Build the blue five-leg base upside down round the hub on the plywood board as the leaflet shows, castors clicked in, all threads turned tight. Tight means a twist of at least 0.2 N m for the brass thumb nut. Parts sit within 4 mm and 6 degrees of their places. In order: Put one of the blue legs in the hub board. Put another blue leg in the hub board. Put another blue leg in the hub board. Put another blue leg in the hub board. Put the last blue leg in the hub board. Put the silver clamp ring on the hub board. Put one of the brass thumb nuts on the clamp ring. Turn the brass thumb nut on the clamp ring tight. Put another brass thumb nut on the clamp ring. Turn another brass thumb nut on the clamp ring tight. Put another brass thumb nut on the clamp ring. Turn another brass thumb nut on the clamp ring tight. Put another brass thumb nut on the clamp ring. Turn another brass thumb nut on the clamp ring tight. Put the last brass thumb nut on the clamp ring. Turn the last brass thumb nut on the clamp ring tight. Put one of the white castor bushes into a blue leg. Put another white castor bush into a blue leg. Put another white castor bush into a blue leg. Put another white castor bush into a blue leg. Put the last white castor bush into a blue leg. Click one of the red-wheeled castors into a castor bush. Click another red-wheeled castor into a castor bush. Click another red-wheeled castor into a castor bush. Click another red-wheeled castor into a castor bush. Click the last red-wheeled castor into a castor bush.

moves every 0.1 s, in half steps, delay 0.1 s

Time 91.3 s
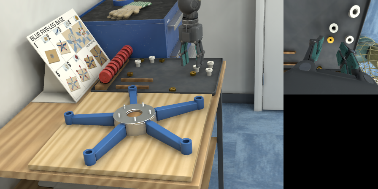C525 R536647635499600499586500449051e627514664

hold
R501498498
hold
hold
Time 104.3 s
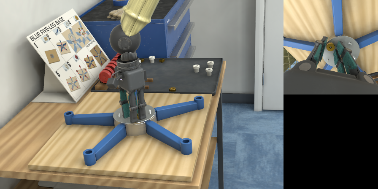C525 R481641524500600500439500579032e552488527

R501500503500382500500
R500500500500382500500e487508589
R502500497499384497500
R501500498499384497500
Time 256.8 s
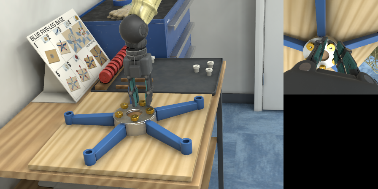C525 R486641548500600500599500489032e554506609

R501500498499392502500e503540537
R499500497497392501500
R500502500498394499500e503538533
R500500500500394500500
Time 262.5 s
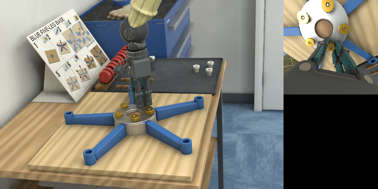C525 R487642547501600500468501595022e552486530

hold
R500500500500500500500
hold
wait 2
R500500500500498500510
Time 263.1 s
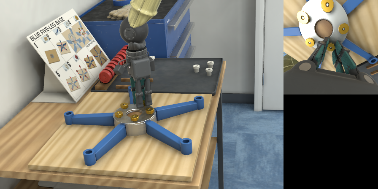C525 R487642547501600500469501595022e552486530

R500500500500498500509
hold
hold
R500498500502480501500
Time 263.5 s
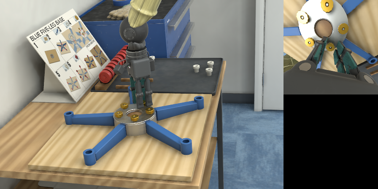C525 R487642547501600500469501595031e552486530

R498496503502434501500
R498496503500396500500
R499498502498384499500e498490586
R500500500500382500500
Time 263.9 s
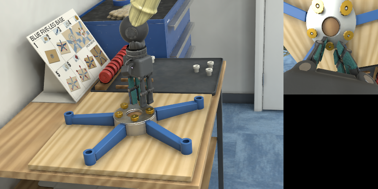C525 R487642548500600500424500564031e552484537

R500500500500382500500e499500584
R501500498500384500500
R500500500498384499500
R500500500498382499500e498512589
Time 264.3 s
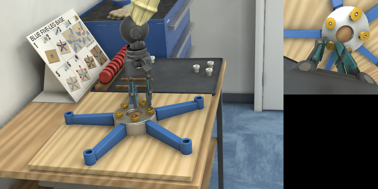C525 R487642547499600500402499482031e552484555

R500500500500382500500e500518590
R501502498500384500500
R501500498500384500500
R501500498500382500500e503530589
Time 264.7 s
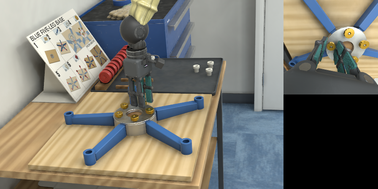C525 R486642548499600500452500412031e552487573

R503502499498382499500
R502502501498384499500
R500500500500384500500e503542578
R499500497500384500500
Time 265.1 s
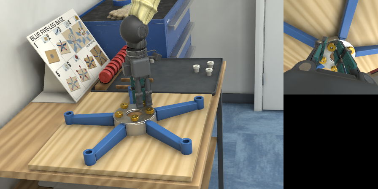C525 R487642548500600499538500407031e553495592

R501500498498386499500
R501500498498388499500e504546561
R501502498499388502500
R501502498499388502500
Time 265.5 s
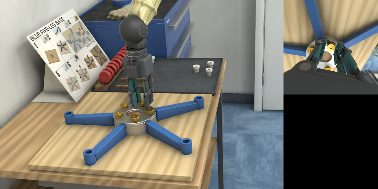C525 R487641548500600500595499468031e554504607

R501500498498390499500e503542544
R500500500498392499500
R500500500500392500500e503538537
R501500498500392500500
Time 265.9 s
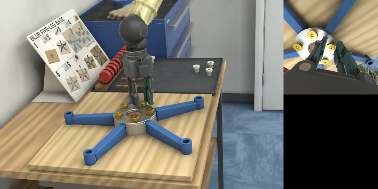C525 R486642548501600500588500548031e555513616

R501500498499394502500
R501502498497394501500e503534525
R500500500498392499500
R500500500500392500500e502532523
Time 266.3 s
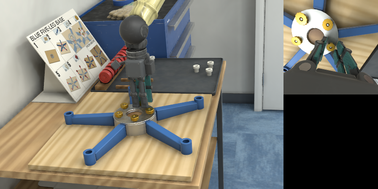C525 R487642548501600500526500597031e555520622

R499498497499394502500
R501500498500396500500e503526518
R500500500500404500500
R498500499498440499500
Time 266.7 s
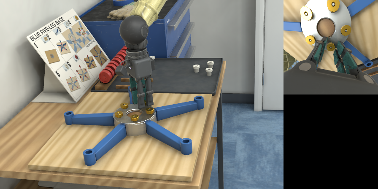C525 R487641548500600501450499587031e556526626

hold
R501500498500498500500
hold
R500500500500500500469
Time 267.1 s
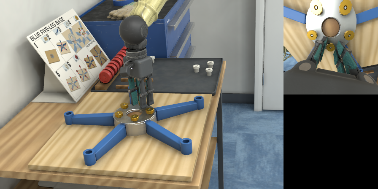C525 R486641548500600500436500577031e556528627

hold
hold
hold
R500500500500508500500
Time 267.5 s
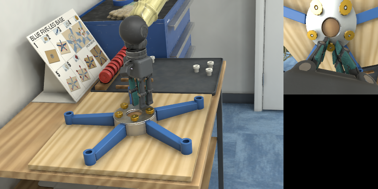C525 R486642548500600500436500577023e556528627

R500500500500544500500e500492496
R500500500502582501500e499484490
R500500500502600501500
R500500500503604499500e497474482
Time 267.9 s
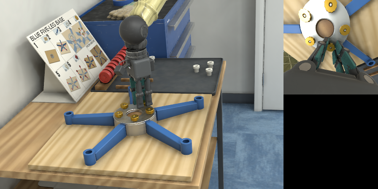C525 R486642548500600500472500596023e556526626

R500500500503606499500
R500500500503606499500e497472479
R500500500503604499500
R500500500503604499500e497468475
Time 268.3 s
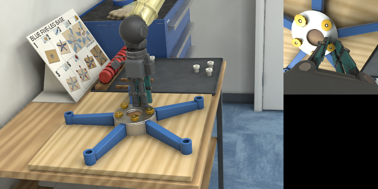C525 R486642548500600499548500587023e556521622

R500500500503604499500
R500500500503604499500e496466469
R500500500501604498500
R500498500501606498500
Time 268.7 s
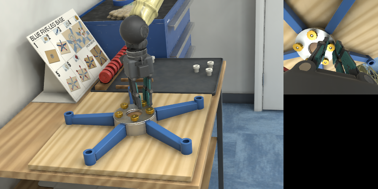C525 R487642548500600499596500528023e555514617

R500498500501606498500e496460455
R500498500503604499500e496462455
R498498499503604499500
R497498501501604498500
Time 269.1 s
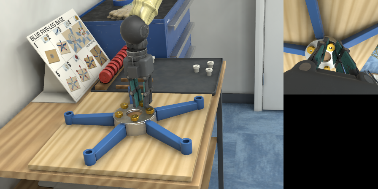C525 R487642547500600499588500452023e554505608

R497498501501604498500e497460441
R497498501503604499500e496462439
R497498501503604499500
R496498502502606501500
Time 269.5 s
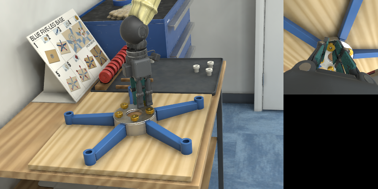C525 R487642547500600499528499404023e553497596

R496498502503606502500e498462421
R496498502504604500500
R496496502503604499500
R495496504503604499500
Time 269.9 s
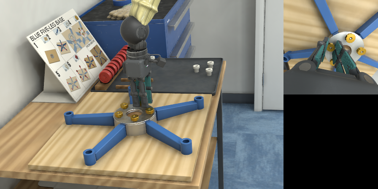C525 R487642547500600499452499412023e552490581

R495496504504604500500e499478415
R497496505504606500500
R497496505504604500500
R497496505504602500500
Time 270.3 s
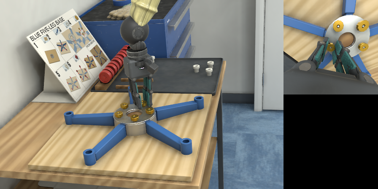C525 R487642547500600499404500472023e552486565

R497496505504592500500e502492430
R497496505502580501500
R496494507502564501500
R497494505502552501500
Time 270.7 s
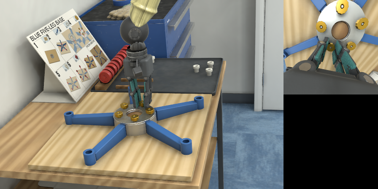C525 R487642547500600499407500537023e552484551

R497494505503544502500
R497494505503538502500
R497494505503536499500
R496494507503536499500
